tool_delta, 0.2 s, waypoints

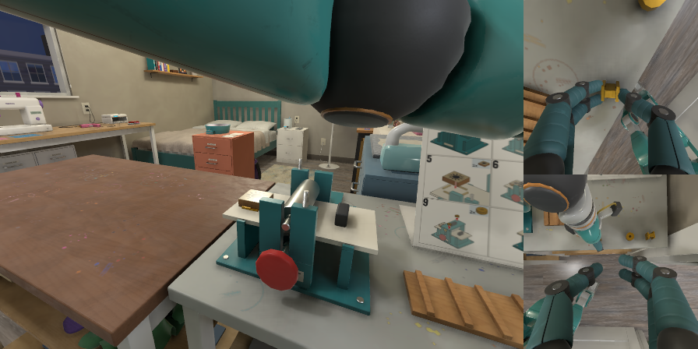R 365 51 -25, 16 91 38, 92 -1 -39, 22, tips 0 -20 146, 12 19 146, -12 19 147. L 358 240 84, 1 100 -1, -7 -1 -100, 19, tips 0 17 145, 12 -18 146, -12 -18 147. Base. Head 46 19. Camera 269, 0 32 95, 100 0 0

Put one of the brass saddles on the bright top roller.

R500500500500500500501t500501499i500500500m500500500 L499499497500500500485t500466479i500529486m500530486 B500500500 E499500
